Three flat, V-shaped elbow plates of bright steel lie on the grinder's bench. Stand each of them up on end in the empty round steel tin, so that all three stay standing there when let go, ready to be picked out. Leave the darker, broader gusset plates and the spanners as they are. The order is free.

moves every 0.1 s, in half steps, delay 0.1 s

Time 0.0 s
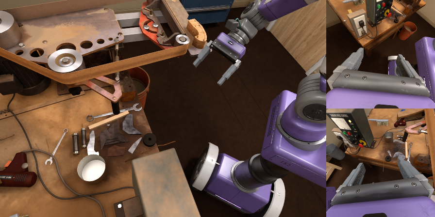C558 R553622361444561444430501571094e607530349 L629621223434566535547500588094e706539250

hold
R495508495501502494500
R489520485501504486496
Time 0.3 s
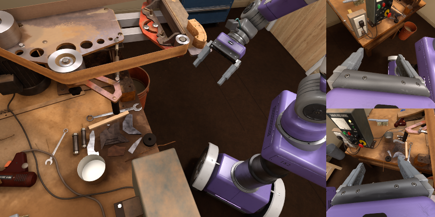C558 R553623361444561444430501572094e607530349 L629621223434566535547500588094e706539250

R482530475501506480500
R473542468502510474496
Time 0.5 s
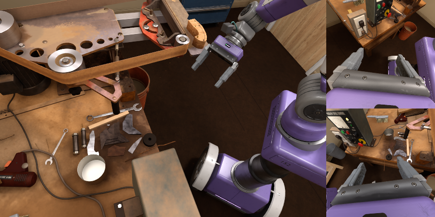C558 R552625358447565445432506573090e607530349 L629621223434566535547500588094e706539250

R466548463505512470500
R462550462507516471497
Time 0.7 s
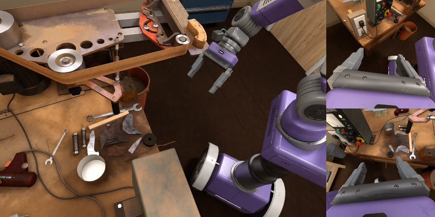C558 R548631354453571448436512576086e606530348 L629621223434567535547500588094e706539250

R456552462509520473500
R452552463510524476496
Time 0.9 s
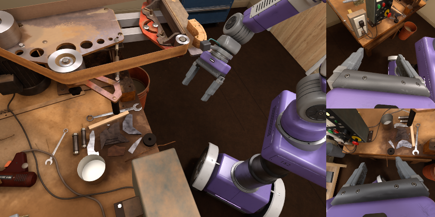C558 R544636350458578454442516580083e605531348 L629621223434567535547500588094e706539250

R449552467514526479500
R448552470515528483497
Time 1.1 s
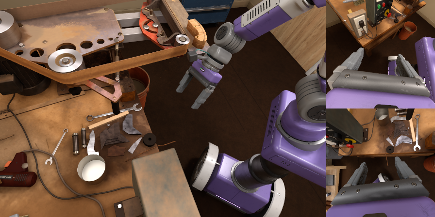C558 R539642346461583461451518586079e601532348 L629621223434567535547500588094e707539250

R447550474514530487500
R446548478515532491496
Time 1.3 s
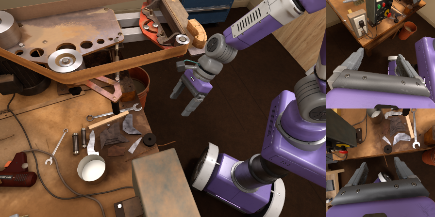C558 R533648342463588470462515591076e596534348 L629621223434567535547500588094e707539250

R445548482516532496500
R446548484515532498497
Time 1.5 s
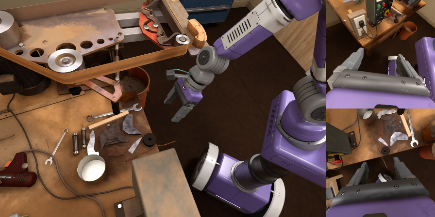C558 R527654340462590480474511596072e591537348 L629621223434567535547500588094e707539250

R447546489516532502500
R448544493515532506497
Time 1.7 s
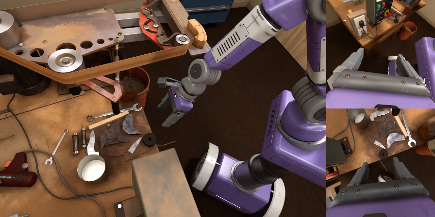C558 R521659338461591490486505599069e584541346 L629621223434567535547500588094e707539250

R451544496513532507500
R452544500512532509497e447546489
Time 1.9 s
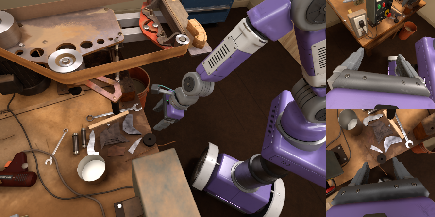C558 R515664337458591500498499600066e578545344 L629621223434567535547500588094e706539250

R455544505511532513500e450550487
R459544508511532515497e452554492
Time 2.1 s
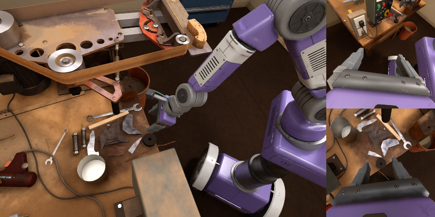C558 R510669338455589509510495599063e572550343 L629620223434567535547500588094e706539250

R462546511510530517500e454558495
R464546514510528519500
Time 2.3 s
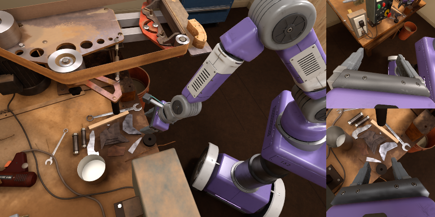C558 R506674338452586518523492597060e567556342 L629621223434567535547500588094e706539250

R467546518507528522500
R470546519504528524495
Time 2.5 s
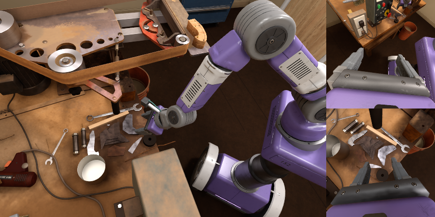C558 R501680340448581526534491594060e562563341 L629621223434567535547500588094e706539250

R476546523503526521500
R478542521503522521500
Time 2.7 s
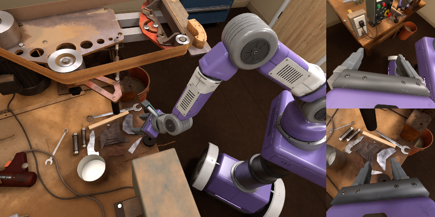C558 R498685342444576533544494589055e558570340 L629621223434567535547500588094e706539250

R485534519501518519500
R490526514500514515500
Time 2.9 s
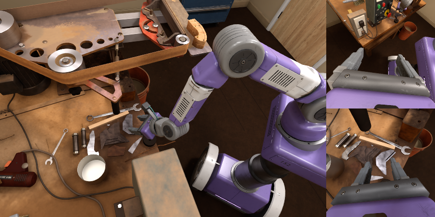C558 R496689345441571538552497586055e555577340 L629621223434567535547500588094e706539250

R493516511501508511500
R497508505
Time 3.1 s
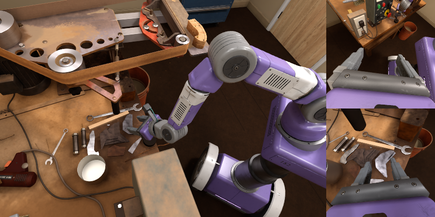C558 R495692346439568541556499583055e553582339 L629621223434567535547500588094e706539250

R500502502500502502500
hold
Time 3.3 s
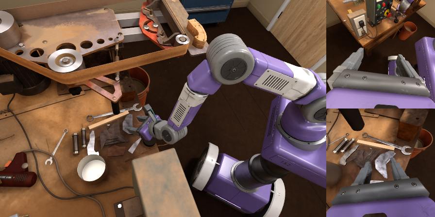C558 R495692346439567542556500583055e552584339 L629621223434567535547500588094e706539250

R500502500
hold
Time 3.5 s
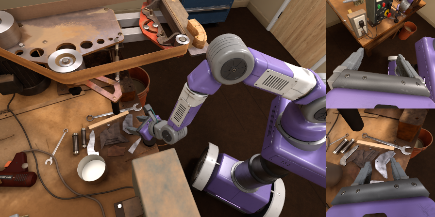C558 R495692346439567542557500582055e552584339 L629621223434567535547500588094e706539250

hold
R500502502500500500495
R493516502
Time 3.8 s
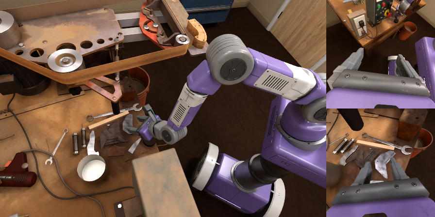C558 R495693346439567542557500582055e552584339 L629621223434567535547500588094e706539250

R485534502
R483544504
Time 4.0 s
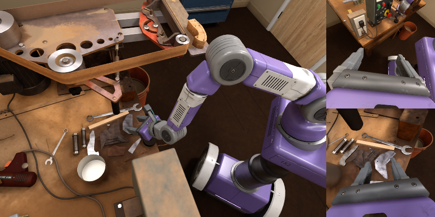C558 R494694347439567542557500582055e552586339 L629621223434566535547500588094e706539250

R485548502
R491544502
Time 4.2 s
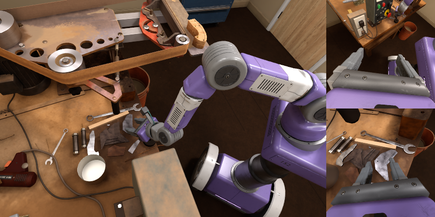C558 R492699347439567542557500582050e551591339 L629621223434567535547500588094e706539250

R496536501
R498528500
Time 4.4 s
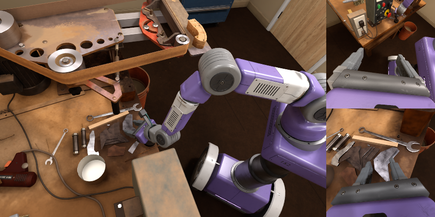C558 R491704347439567542557500582050e550596339 L629621223434567535547500588094e706539250

R500520498
R500510500
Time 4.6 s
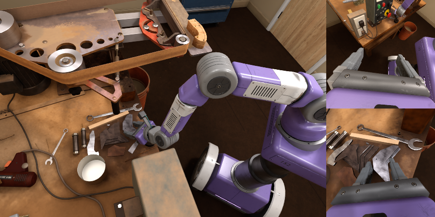C558 R491708347439567542557500582050e550599338 L629621223434567535547500588094e706539250

R500506500
hold
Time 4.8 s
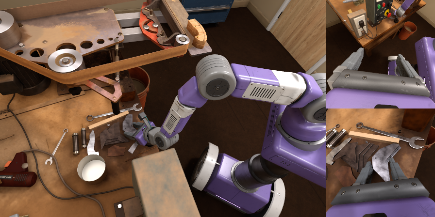C558 R491709347439567542557500582050e549600338 L629621223434567535547500588094e706539250

hold
R500502500500500500460
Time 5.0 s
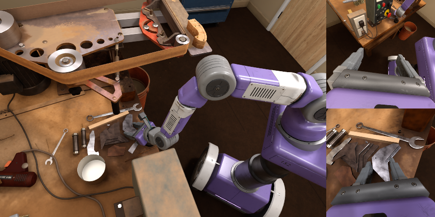C558 R491709347439567542557500582050e549600338 L629621223434566535547500588094e706539250

R500502500500500500460
R500502500500500500460
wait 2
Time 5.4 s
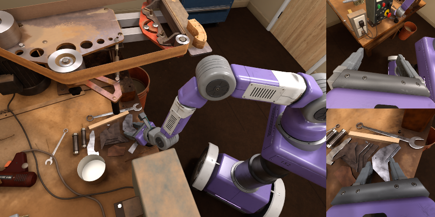C558 R491709347439566543557500582050e549600338 L629621223434566535547500588094e706539250

R499502498498500500460
hold
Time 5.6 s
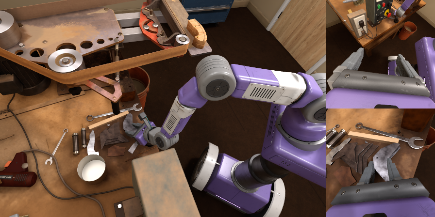C558 R491709348439566543557500582036e549600338 L629621223434566535547500588094e706539250

hold
R499498498
R501484496
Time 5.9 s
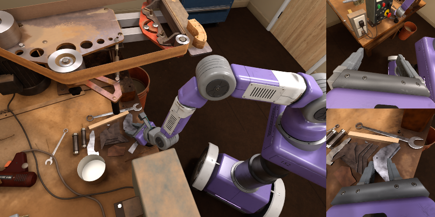C558 R491709348439567543557500582036e549600338 L629621223434566535547500588094e706539250

R501466494
R505452495
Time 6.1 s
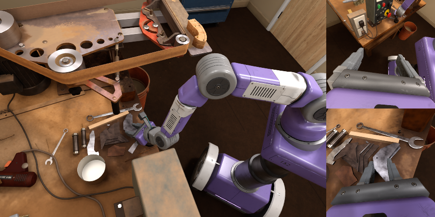C558 R491707347439567542557501582036e549599338 L629621223434567535547500588094e706539250

R510450492
R508468494
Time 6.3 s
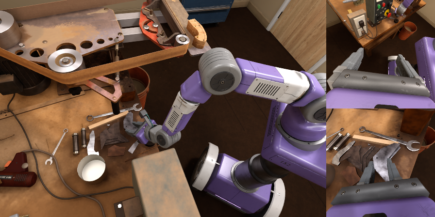C558 R492702346439567542557501582036e550594339 L629621223434567535547500588094e706539250

hold
hold
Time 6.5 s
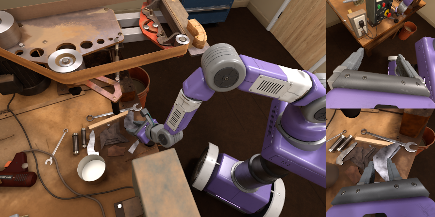C558 R493699346439567542557501582036e551590339 L629621223434566535547500588094e706539250

R500498502502500500500
hold
R500496498500500500500
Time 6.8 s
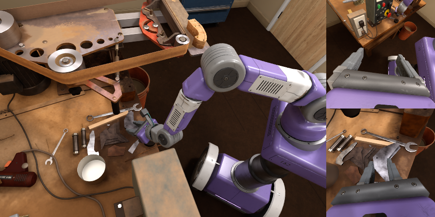C558 R492699346439567542557500582036e551591338 L629621223434567535547500588094e706539250

R502484490492500500500
R503468478481500501500
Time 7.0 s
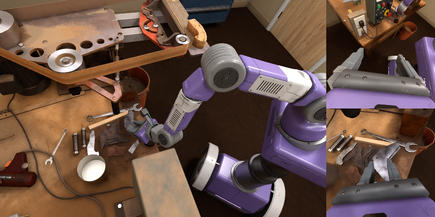C558 R492699346439567542557500582036e551590338 L629621223434567535547500588094e706539250

R498454460474498498500
R490448442470494495500
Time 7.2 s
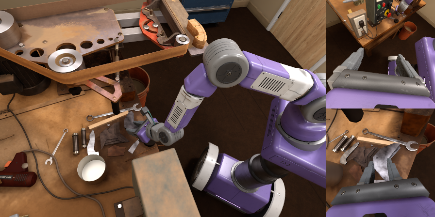C558 R493696343439570537557506582036e552586340 L629621223434567535547500588094e706539250

R482448434469492492500
R476450430469492490500
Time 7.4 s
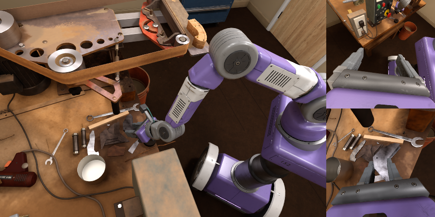C558 R492690337440575527556514582036e554579342 L629620223434567535547500588094e706539250

R471452427469492492500
R468456428467494494500
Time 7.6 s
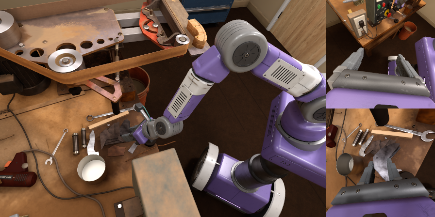C558 R489685329443580516554522581036e556574342 L629621223434567535547500588094e706539250

R466460432467496494500
R465464435466498496500
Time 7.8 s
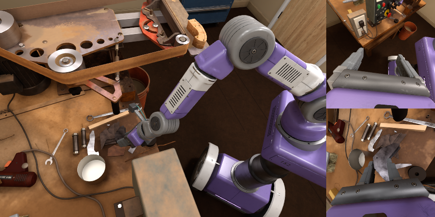C558 R486680321445584504553531579036e557571341 L629621223434567535547500588094e706539250

R463468441467502500500
R464472448467506502500
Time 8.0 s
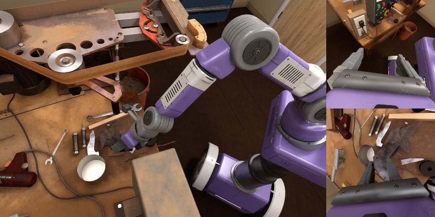C558 R482677314447585492553540575036e558570339 L629621223434567535547500588094e706539250

R464476456466508504500
R463480466468510504500
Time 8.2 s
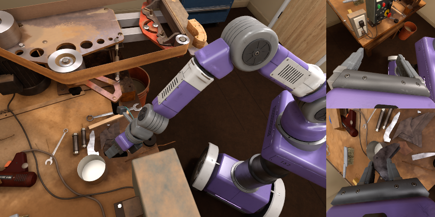C558 R479674307447583483554549568036e557571340 L629621223434567535547500588094e706539250

R468486469468512504500
R469488476467516506500e494506467
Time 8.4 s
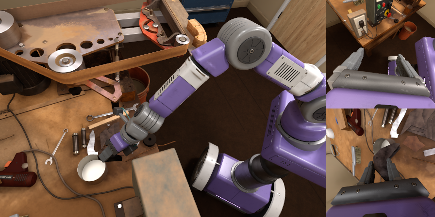C558 R475672303445579474556558559036e556574343 L629621223434567535547500588094e706539250

R472492479469516507500e494500441
R471490483471518509500
